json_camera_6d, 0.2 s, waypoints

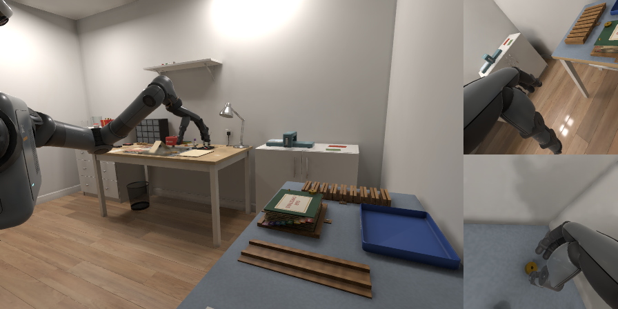R 12 345 -193, 3 98 20, 30 18 -94, 34, tips 17 22 123, 26 72 124, 6 72 124, -13 40 67. L -148 -55 920, 3 98 19, -82 13 -56, 96, tips 17 13 122, 29 -106 123, 6 -107 125, -18 -107 121. Base. Camera 348, -3 -98 -19
{"right": {"position": [0.012, 0.345, -0.193], "rotation": [0.954, -0.086, 0.287, 0.298, 0.178, -0.938], "gripper": 0.034, "thumb": [0.017, 0.022, 0.123], "index": [0.026, 0.072, 0.124], "middle": [0.006, 0.072, 0.124], "ring": [-0.013, 0.040, 0.067]}, "left": {"position": [-0.148, -0.055, 0.920], "rotation": [0.575, 0.138, -0.806, -0.818, 0.134, -0.560], "gripper": 0.096, "thumb": [0.017, 0.013, 0.122], "index": [0.029, -0.106, 0.123], "middle": [0.006, -0.107, 0.125], "ring": [-0.018, -0.107, 0.121]}, "base": [0.000, 0.000, 0.000]}

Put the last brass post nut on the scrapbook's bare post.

{"right": {"position": [0.012, 0.350, -0.192], "rotation": [0.954, -0.086, 0.286, 0.297, 0.178, -0.938], "gripper": 0.034, "thumb": [0.017, 0.022, 0.123], "index": [0.026, 0.071, 0.124], "middle": [0.006, 0.072, 0.124], "ring": [-0.013, 0.041, 0.066]}, "left": {"position": [-0.148, -0.055, 0.920], "rotation": [0.575, 0.138, -0.807, -0.818, 0.134, -0.560], "gripper": 0.096, "thumb": [0.017, 0.013, 0.122], "index": [0.029, -0.106, 0.123], "middle": [0.006, -0.107, 0.125], "ring": [-0.018, -0.107, 0.121]}, "base": [0.000, 0.000, 0.000]}
